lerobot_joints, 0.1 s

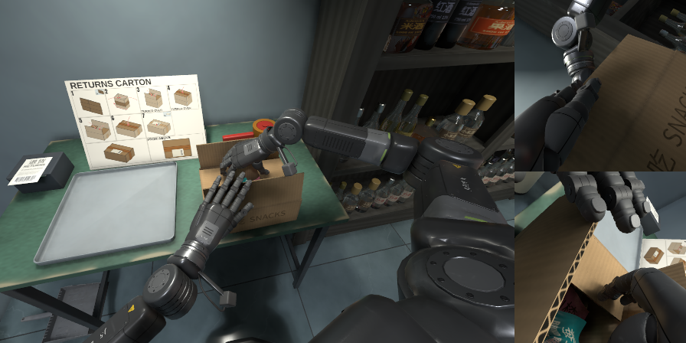R joints 62 66 -63 105 86 -51 -39, 496 -277 871, 25 -11 -96, 41 91 0, 96, tips 14 -18 119, 20 94 127, 4 107 125, -13 107 122, -28 104 102. L joints 36 16 -73 110 -27 -31 41, 405 -170 871, 64 -48 -60, -18 67 -72, 31, tips 55 -104 74, 28 -147 92, 5 -153 102, -18 -145 98, -40 -122 87. Torso joints 262. Base. Head -32 42. Camera 93 -46 1353, 58 -40 -71, -53 -84 3
{"right_j1.pos": 61.6, "right_j2.pos": 66.1, "right_j3.pos": -63.3, "right_j4.pos": 104.5, "right_j5.pos": 85.7, "right_j6.pos": -50.9, "right_j7.pos": -39.1, "right_grip.pos": 100, "right_thumb_x.pos": 13.9, "right_thumb_y.pos": -18.2, "right_thumb_z.pos": 118.9, "right_index_x.pos": 20.5, "right_index_y.pos": 94.1, "right_index_z.pos": 126.8, "right_middle_x.pos": 4.4, "right_middle_y.pos": 106.5, "right_middle_z.pos": 125.1, "right_ring_x.pos": -12.6, "right_ring_y.pos": 106.9, "right_ring_z.pos": 121.6, "right_little_x.pos": -28.2, "right_little_y.pos": 104.4, "right_little_z.pos": 102.0, "left_j1.pos": 36.2, "left_j2.pos": 16.0, "left_j3.pos": -73.5, "left_j4.pos": 109.6, "left_j5.pos": -27.0, "left_j6.pos": -30.6, "left_j7.pos": 41.1, "left_grip.pos": 32, "left_thumb_x.pos": 55.3, "left_thumb_y.pos": -104.1, "left_thumb_z.pos": 74.2, "left_index_x.pos": 27.6, "left_index_y.pos": -147.1, "left_index_z.pos": 92.5, "left_middle_x.pos": 4.7, "left_middle_y.pos": -153.2, "left_middle_z.pos": 101.7, "left_ring_x.pos": -17.9, "left_ring_y.pos": -144.5, "left_ring_z.pos": 97.7, "left_little_x.pos": -39.7, "left_little_y.pos": -121.6, "left_little_z.pos": 87.0, "t1.pos": 261.5, "forward.pos": 0.0, "left.pos": 0.0, "turn_left.pos": 0.0, "pan.pos": -32.4, "tilt.pos": 42.1}

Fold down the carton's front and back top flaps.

{"right_j1.pos": 61.4, "right_j2.pos": 66.1, "right_j3.pos": -63.4, "right_j4.pos": 104.3, "right_j5.pos": 85.9, "right_j6.pos": -50.7, "right_j7.pos": -39.4, "right_grip.pos": 100, "right_thumb_x.pos": 15.5, "right_thumb_y.pos": -17.1, "right_thumb_z.pos": 119.6, "right_index_x.pos": 21.5, "right_index_y.pos": 96.0, "right_index_z.pos": 126.5, "right_middle_x.pos": 4.4, "right_middle_y.pos": 106.3, "right_middle_z.pos": 125.6, "right_ring_x.pos": -12.4, "right_ring_y.pos": 106.4, "right_ring_z.pos": 121.4, "right_little_x.pos": -28.2, "right_little_y.pos": 104.4, "right_little_z.pos": 102.0, "left_j1.pos": 37.9, "left_j2.pos": 14.0, "left_j3.pos": -72.9, "left_j4.pos": 103.0, "left_j5.pos": -27.5, "left_j6.pos": -27.0, "left_j7.pos": 43.5, "left_grip.pos": 31, "left_thumb_x.pos": 56.0, "left_thumb_y.pos": -103.6, "left_thumb_z.pos": 74.0, "left_index_x.pos": 27.2, "left_index_y.pos": -144.7, "left_index_z.pos": 95.5, "left_middle_x.pos": 4.7, "left_middle_y.pos": -153.2, "left_middle_z.pos": 101.6, "left_ring_x.pos": -18.0, "left_ring_y.pos": -144.6, "left_ring_z.pos": 97.6, "left_little_x.pos": -39.5, "left_little_y.pos": -122.4, "left_little_z.pos": 85.5, "t1.pos": 261.0, "forward.pos": 0.1, "left.pos": -0.1, "turn_left.pos": 0.0, "pan.pos": -32.4, "tilt.pos": 42.1}
